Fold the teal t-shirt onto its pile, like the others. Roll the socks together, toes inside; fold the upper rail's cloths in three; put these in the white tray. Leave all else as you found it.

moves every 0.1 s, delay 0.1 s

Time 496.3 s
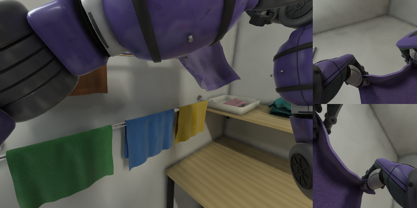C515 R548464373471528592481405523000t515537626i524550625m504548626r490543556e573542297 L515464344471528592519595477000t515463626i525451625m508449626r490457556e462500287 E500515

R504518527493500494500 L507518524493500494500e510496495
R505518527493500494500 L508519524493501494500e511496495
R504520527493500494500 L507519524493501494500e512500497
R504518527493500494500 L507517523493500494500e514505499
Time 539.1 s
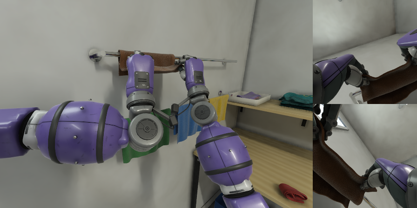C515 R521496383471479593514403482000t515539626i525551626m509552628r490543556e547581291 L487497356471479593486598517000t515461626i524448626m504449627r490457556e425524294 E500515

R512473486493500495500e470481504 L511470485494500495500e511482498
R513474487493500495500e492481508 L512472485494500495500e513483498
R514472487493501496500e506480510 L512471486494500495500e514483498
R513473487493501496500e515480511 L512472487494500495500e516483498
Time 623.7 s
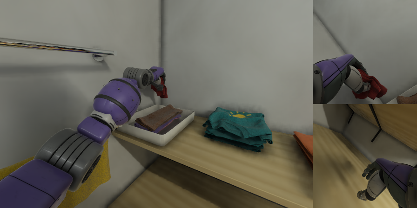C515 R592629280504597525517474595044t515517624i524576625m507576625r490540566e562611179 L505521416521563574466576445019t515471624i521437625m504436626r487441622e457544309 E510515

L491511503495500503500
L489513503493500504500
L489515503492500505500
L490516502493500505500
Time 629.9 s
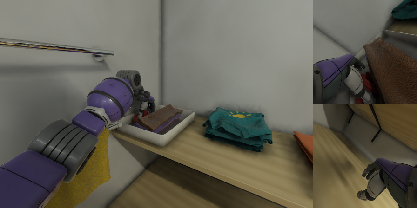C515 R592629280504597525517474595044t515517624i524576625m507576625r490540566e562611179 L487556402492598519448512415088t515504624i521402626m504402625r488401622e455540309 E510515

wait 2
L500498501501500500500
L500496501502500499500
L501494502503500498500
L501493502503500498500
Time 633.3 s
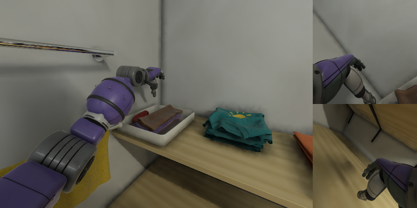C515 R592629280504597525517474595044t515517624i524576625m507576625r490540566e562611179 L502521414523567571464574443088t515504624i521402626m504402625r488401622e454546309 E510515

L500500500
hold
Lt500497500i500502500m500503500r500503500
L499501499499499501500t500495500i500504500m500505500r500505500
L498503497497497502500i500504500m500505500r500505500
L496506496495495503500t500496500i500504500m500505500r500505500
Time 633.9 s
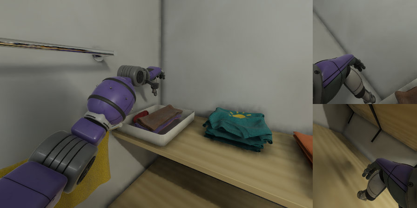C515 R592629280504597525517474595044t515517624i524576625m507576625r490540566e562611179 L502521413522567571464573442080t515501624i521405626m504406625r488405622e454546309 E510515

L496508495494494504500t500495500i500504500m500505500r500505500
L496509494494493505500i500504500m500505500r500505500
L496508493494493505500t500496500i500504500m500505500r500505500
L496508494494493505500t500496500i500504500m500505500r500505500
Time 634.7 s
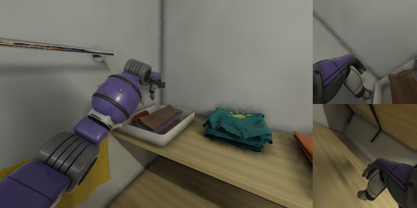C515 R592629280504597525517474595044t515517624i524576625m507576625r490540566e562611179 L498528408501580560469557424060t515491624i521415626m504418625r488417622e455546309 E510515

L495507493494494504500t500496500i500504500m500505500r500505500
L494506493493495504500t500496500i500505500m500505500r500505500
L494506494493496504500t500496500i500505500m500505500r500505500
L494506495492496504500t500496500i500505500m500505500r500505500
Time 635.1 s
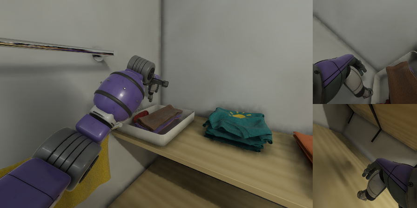C515 R592629280504597525517474595044t515517624i524576625m507576625r490540566e562611179 L495531405492585552472548417049t515486624i521420626m504424625r488423622e456544309 E510515

L495506495492496503500t500496500i500505500m500505500r500505500
L495505494492496503500t500496500i500505500m500505500r500505500
L494506494492496503500t500495500i500506500m500505500r500505500
L494505494493496503500t500495500i500506500m500505500r500505500
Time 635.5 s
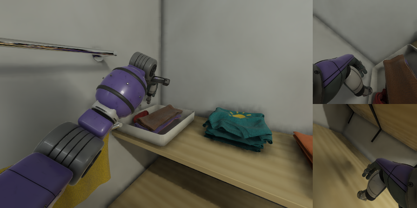C515 R592629280504597525517474595044t515517624i524576625m507576625r490540566e562611179 L493534402485590542475537411038t515482624i521427626m504431625r488430622e458541309 E510515

L494506494493496504500t500495500i500506500m500505500r500505500
L494505494493496504500t500495500i500506500m500505500r500505500
L494504494493496503500t500495500i500506500m500505500r500505500
L494505494493496503500t500495500i500506500m500505500r500505500
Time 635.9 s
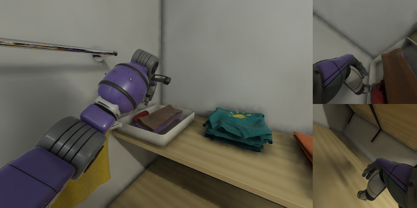C515 R592629280504597525517474595044t515517624i524576625m507576625r490540566e562611179 L490536400479593531478527406025t515476625i521434626m504437625r488436622e460538309 E510515

L494506494493496503500t500495500i500506500m500505500r500505500
L494505494493497503500t500495500i500506500m500504500r500505500
L494505494493497503500t500495500i500505500
L495505495494497502500t500494500
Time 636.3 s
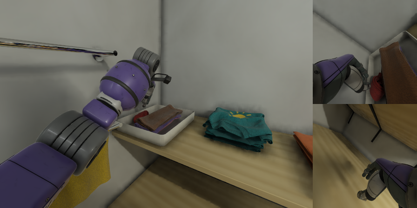C515 R592629280504597525517474595044t515517624i524576625m507576625r490540566e562611179 L487539397473594520482516403013t515470625i521442626m504443625r488442622e462535308 E510515

L497503497496498502500t500494500
L498501498497499501500t500497499i500502499m500501499
L499500499t500497500i500500499m500501500
Lt500499500i500499500
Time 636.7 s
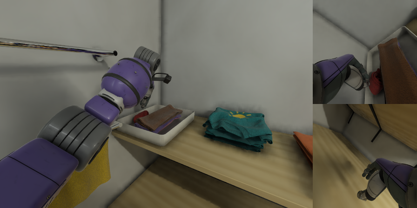C515 R592629280504597525517474595044t515517624i524576625m507576625r490540566e562611179 L485540395471595514485510402005t515464624i521445625m504444625r488443622e463532308 E510515

hold
hold
L499503500
L497506500498500500500
L495509500496500499500
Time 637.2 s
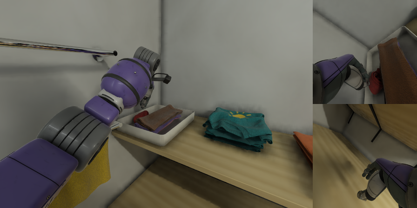C515 R592629280504597525517474595044t515517624i524576625m507576625r490540566e562611179 L485541395471595514484510402004t515463624i521443626m504444625r488443622e463532308 E510515

L495511499496500498500
L494513499496500498500
L494513499495500498500
L496511500495500498500
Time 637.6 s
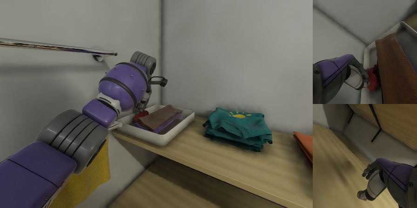C515 R592629280504597525517474595044t515517624i524576625m507576625r490540566e562611179 L483545395473596508485504401004t515463624i521443626m504444625r488443622e462534308 E510515

L497511501496500499500
L499509502498501499500
L500507503499501498500
L501506505500501497500
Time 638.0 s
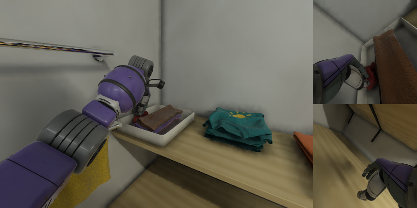C515 R592629280504597525517474595044t515517624i524576625m507576625r490540566e562611179 L482550395475597504484500401004t515463624i521443626m504444625r488443622e462534308 E510515

L502504506501501498500
L504503506502501498500
L504502507503502498500
L504501508504502499500
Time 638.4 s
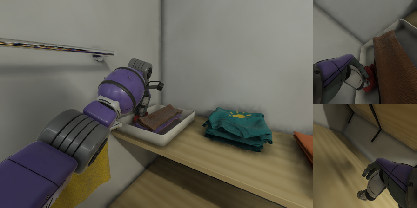C515 R592629280504597525517474595044t515517624i524576625m507576625r490540566e562611179 L483551397479598506483502402004t515463624i521443626m504444625r488443622e462534308 E510515

L504501508504501499500
L505500507504501499500
L505501507504501499500
L505501507504501499500
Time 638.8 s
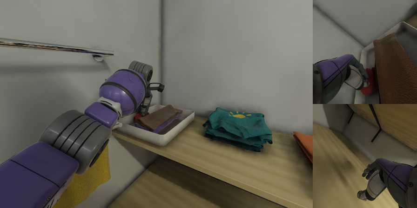C515 R592629280504597525517474595044t515517624i524576625m507576625r490540566e562611179 L485551401480597512481508402004t515463624i521443626m504444625r488443622e463534308 E510515

L505501507504501498500
L505501507504501498500
L505501507504501499500
L505501507505501499500
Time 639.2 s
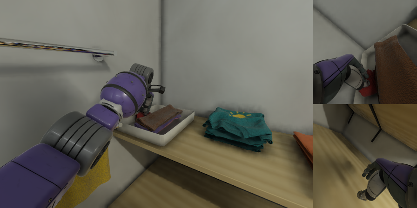C515 R592629280504597525517474595044t515517624i524576625m507576625r490540566e562611179 L487552404483597518479514403004t515463624i521443626m504444625r488443622e464535308 E510515

L505500507505501499500
L505501507505501499500
L505500507505501499500
L505501507505501499500
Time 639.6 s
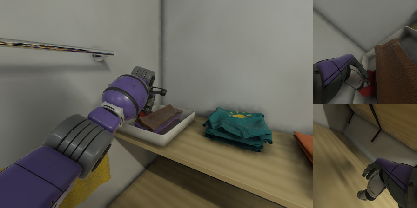C515 R592629280504597525517474595044t515517624i524576625m507576625r490540566e562611179 L490552407484596524478521405004t515463624i521443626m504444625r488443622e464537308 E510515

L505499506505501499500
L505497505505501499500
L505493504505501499500
L504490503505500500500
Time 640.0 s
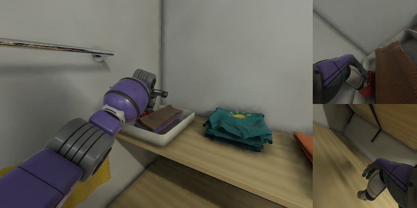C515 R592629280504597525517474595044t515517624i524576625m507576625r490540566e562611179 L491551410486594531477528407004t515463624i521443626m504444625r488443622e464538308 E510515

L503489501504500500500
L502489499504500500500
L501488498504499500500
L502488497503498501500
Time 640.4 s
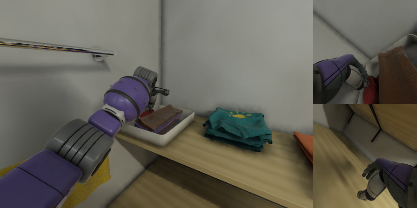C515 R592629280504597525517474595044t515517624i524576625m507576625r490540566e562611179 L493546410486592537477533409004t515463624i521443626m504444625r488443622e464539308 E510515

L502486496502498502500
L503485494502498502500
L502486494502497502500
L501489495502497502500
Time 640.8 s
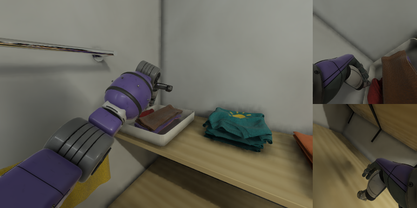C515 R592629280504597525517474595044t515517624i524576625m507576625r490540566e562611179 L493540408483590540479536409004t515463624i521443626m504444625r488443622e464538308 E510515

L501492496
L500496498
L500498499
hold
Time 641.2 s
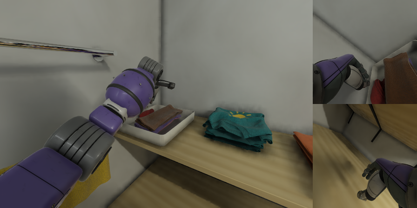C515 R592629280504597525517474595044t515517624i524576625m507576625r490540566e562611179 L494537407480589541481537409004t515463624i521443626m504444625r488443622e464538308 E510515

hold
B497500498
B489499491
B477497481
L500497497501500500500 B465496471
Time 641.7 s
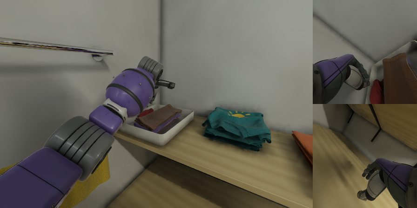C515 R592629279504597525517475595044t515517624i524576625m507576625r490540566e562611178 L494538407480589540481537409004t515463624i521443626m504444625r488443622e464537307 E510515

L501496495 B454496462
L500498497 B444496455
B438495449
B435495447
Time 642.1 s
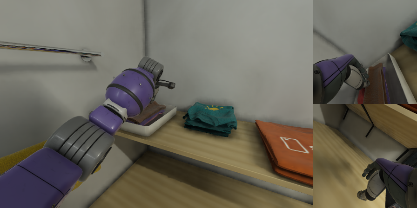C515 R592629280504597525517475595044t515517624i524576625m507576625r490540566e562611178 L494538407480589541481537409004t515463624i521443626m504444625r488443622e464538307 E510515

B432495444
B432495445
B436495447
B442496452
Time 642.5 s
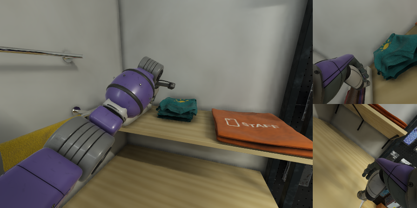C515 R592629280504597525517474595044t515517624i524576625m507576625r490540566e562611179 L494537407480589541481537409004t515463624i521443626m504444625r488443622e464538308 E510515

B450496458
B459497466
B469497474
B482498485
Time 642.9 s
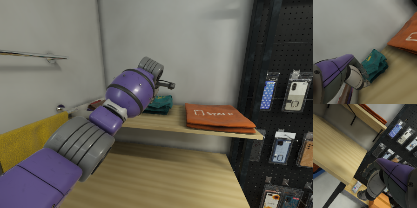C515 R592629280504597526517474595044t515517624i524576625m507576625r490540566e562611179 L494537407480589541481538409004t515463624i521443626m504444625r488443622e464538308 E510515

hold
B497497500
B495493501
B489487500
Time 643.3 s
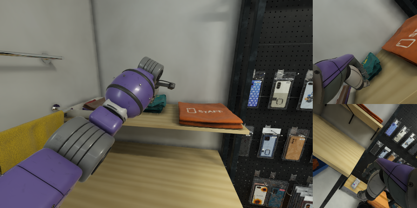C515 R592629280504597525517474595044t515517624i524576625m507576625r490540566e562611178 L494538407480589541481537409004t515463624i521443626m504444625r488443622e464538308 E510515

B484482499
B480478500
B478474500
B475470500
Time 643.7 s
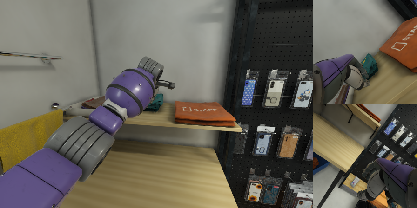C515 R592629280504597525517474595044t515517624i524576625m507576625r490540566e564611177 L494538407481589541481537409004t515463624i521443626m504444625r488443622e465538307 E510515

B472467499
B470465500
B468463500
B467462500
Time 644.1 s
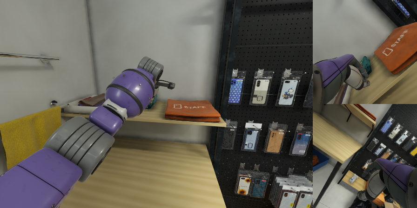C515 R592629280504597525517474595044t515517624i524576625m507576625r490540566e562611179 L494537407480589541481538409004t515463624i521443626m504444625r488443622e464538308 E510515

B467461499
B467461499
B468462500
B469464500
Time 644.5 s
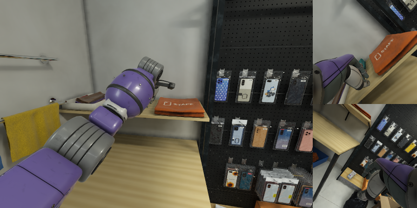C515 R592629280504597525517474595044t515517624i524576625m507576625r490540566e562611179 L494537407480589541481538409004t515463624i521443626m504444625r488443622e464538308 E510515

B470465500
B472468500
B475471500
B478474500
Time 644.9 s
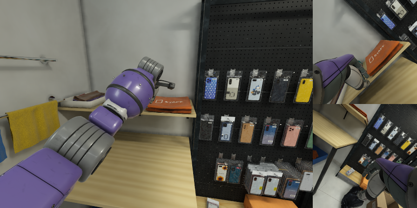C515 R592629280504597525517474595044t515517624i524576625m507576625r490540566e562611179 L494537407480589541481538409004t515463624i521443626m504444625r488443622e464538308 E510515

B481478500
B485482500
B489487500
B493492500
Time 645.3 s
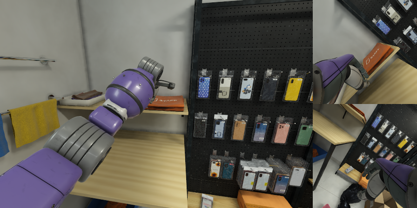C515 R592629280504597526517474595044t515517624i524576625m507576625r490540566e562611179 L494537407480589541481538409004t515463624i521443626m504444625r488443622e464538309 E510515

hold
hold
hold
hold
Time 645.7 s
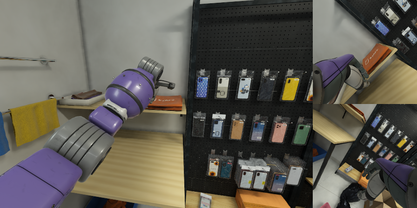C515 R592629280504597525517474595044t515517624i524576625m507576625r490540566e562611179 L494537407480589541481538409004t515463624i521443626m504444625r488443622e464538308 E510515

hold
hold
hold
hold
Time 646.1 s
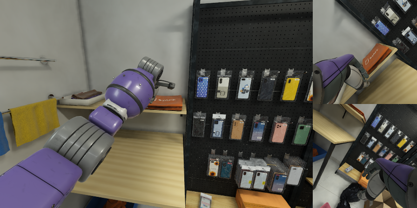C515 R592629280504597525517474595044t515517624i524576625m507576625r490540566e562611179 L494537407480589541481538409004t515463624i521443626m504444625r488443622e464538308 E510515

E494508
E475531
E449564
E423596
E407616
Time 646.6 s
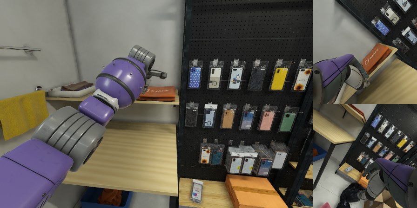C521 R588627287502597526509474596044t515517624i524576625m507576625r490540566e566608184 L479535406477589539488538408004t515463624i521443626m504444625r488443622e458536305 E505521

E406618
E420600
E446568
hold
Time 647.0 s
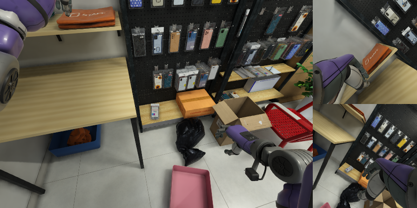C548 R560617318493597525473474593044t515517624i524576625m507576625r490540566e577598214 L415525389464589528523538410004t515463624i521443626m504444625r488443622e432525287 E484548

hold
hold
hold
hold
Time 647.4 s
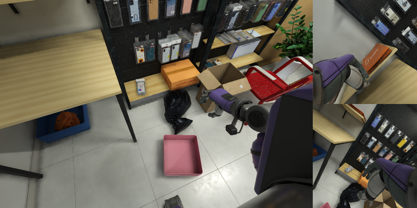C555 R551614326490597524464474590044t515517624i524576625m507576625r490540566e578596224 L400523381462589524532538413004t515463624i521443626m504444625r488443622e427523282 E478555

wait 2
Rt500498500i500503500m500501500r500500501
Rt500490501i499511502m499507501r500498510
Rt500480501i498522501m499518502r499505533
Rt500478500i498523499m498523501r497536552
Rt500481498i498514498m498522499r498563543
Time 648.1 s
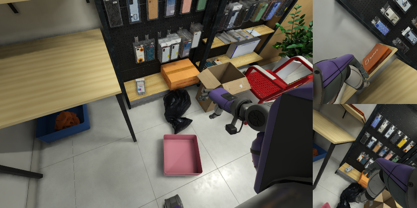C555 R551614326490597524464474590074t515502626i522594627m506589627r489540590e578596224 L400523381462589524532538413004t515463624i521443626m504444625r488443622e427523282 E478555

Ri499508497r498560520
Rr499532502
Rr500512498
hold
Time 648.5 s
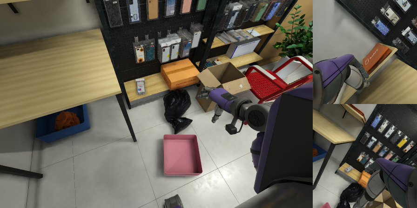C555 R551614326490597524464474590096t515488623i521602625m504606626r487604622e578596224 L400523381462589524532538413004t515463624i521443626m504444625r488443622e427523282 E478555

hold
hold
R498503501500498500500t500507502i500501500m500498500r500497500 L500506491t500502500i500498500m500497500r500498500
R496506501499496500500t500513502i500495500m500492500r500492500 L500514481501500499500t500507500i500493500m500492500r500492500
R493510502499494499500t500516501i500491500m500489500r500488500 L498524469502500498500t500513500i500487500m500488500r500489500
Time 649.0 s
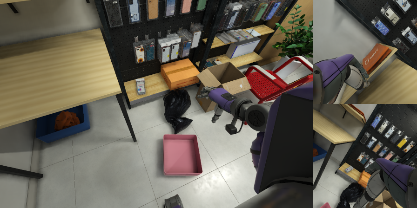C555 R550615326490597524463474589096t515489623i521602626m504606626r487606621e579596224 L400523380462589525531538413005t515463624i521443626m504443625r488443622e425525281 E478555

R491512502499492499500i500490500m500489500r500488500 L499528461502500498500t500516500i500484500m500488500r500486500
R490513502498492499500t500509499i500491499m500489499r500488500 L499531457501500498500t500516500i500484500m500486500r500484500
R490513503498492499500t500510500i500490500m500489500r500488500 L500532456501500497500t500511500m500488500r500489500
R491513503498491499500t500507500i500489500m500488500r500489500 L500532456502500497500r500493500
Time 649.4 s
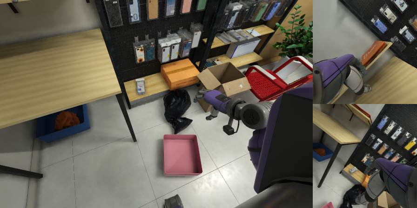C555 R547620326489597521454477586070t515506624i521590626m504592625r487591621e582595227 L400534366464589527532540414037t515480625i521426626m504429625r488427622e413545273 E478555

R491513503499491499500t500505500i500495500m500495500r500495500 L499532457502500497500
R491513502499491499500i500496500m500495500r500497500 L499532457501500497500
R491513502498492499500t500503500m500499500 L500532456501501497500e484531459
R490513503498492499500t500501500m500498500 L500532456501501497500e485529455
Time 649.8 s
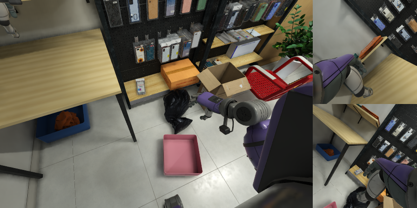C555 R543625327488598517443479579053t515513624i521581626m504582625r487581621e585595231 L400547348467589531533541415050t515486625i521421625m504421625r488420622e406563258 E478555

R490513503499491499500t500504500i500497500m500498500r500499500 L500533457501500498500e488527454
R490514503499491499500t500499500i500500499m500499500 L500535458501500497500
R490515502498491499500t500499500i500501500 L500537461500500497500
R490516502498490498500 L501541465499501496500
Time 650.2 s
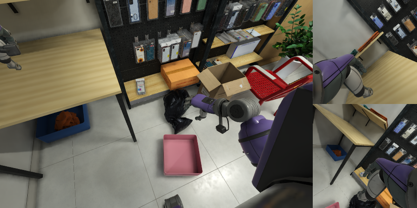C555 R539631328488598513433482572047t515516624i521578625m504580625r488580622e587594237 L400561330470590533534542416050t515486625i521421625m504421625r488420622e401574239 E478555

R489517502499490498500 L502544469498501496500
R489517503499490498500 L502544472497501496500
R489516502499490498500e496502515 L502544473497501496500
R489517502499490498500 L503546473497501495500
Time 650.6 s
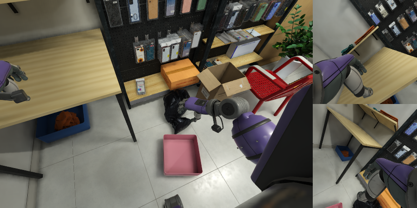C555 R534638329489599510423485562050t515515624i521580626m504580625r488580622e588594244 L401578316476592532535539415050t515486625i521421625m504421625r488420622e401582218 E478555

R488517502499490499500 L502545473497501495500
R489517502498490498500 L502545472497501496500
R489516502499491498500 L502544473497501496500
R489517502499491498500 L503545473497501496500
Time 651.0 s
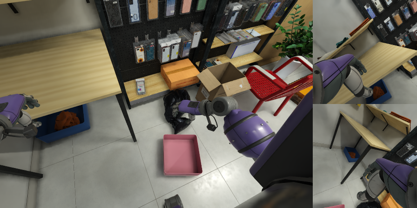C555 R529645330491599506414489550050t515515624i521580626m504580625r488580622e586595251 L402598304482594528536533413050t515486625i521421625m504421625r488420622e404585200 E478555

R489518502499490498500 L503546472497501496500e509497464
R490517502499490498500 L502546474498500496500e510497468
R491517502499490498500 L502548477497500496500
R491516502499491498500 L503549481497501497500
